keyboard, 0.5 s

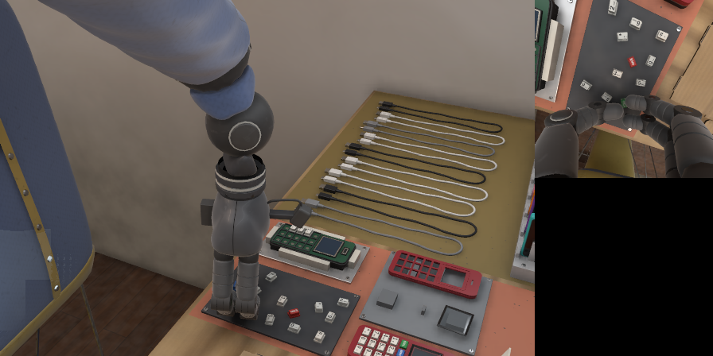R -28 560 613, 0 100 0, -13 0 -99, 0, tips 0 -12 158, 15 11 160, -15 9 159. Camera 573, 0 52 86, 100 -1 0

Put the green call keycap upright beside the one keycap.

> d33 r25 w43 i1 q19 j2
